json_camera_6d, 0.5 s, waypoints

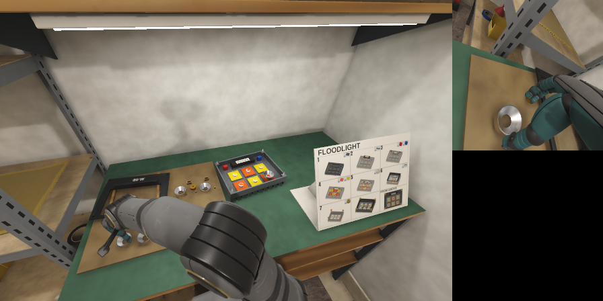R -341 269 562, 1 79 62, -89 -28 36, 67, tips 13 0 104, 17 79 106, 4 79 105. Base. Camera 619, 0 -79 -62
{"arm": {"position": [-0.341, 0.269, 0.562], "rotation": [-0.459, 0.550, -0.698, -0.888, -0.280, 0.364], "gripper": 0.067, "thumb": [0.013, 0.000, 0.104], "index": [0.017, 0.079, 0.106], "middle": [0.004, 0.079, 0.105]}, "base": [0.000, 0.000, 0.000]}

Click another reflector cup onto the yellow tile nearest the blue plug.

{"arm": {"position": [-0.342, 0.272, 0.561], "rotation": [-0.454, 0.550, -0.701, -0.891, -0.282, 0.355], "gripper": 0.067, "thumb": [0.013, -0.001, 0.105], "index": [0.018, 0.080, 0.105], "middle": [0.003, 0.080, 0.105]}, "base": [0.000, 0.000, 0.000]}
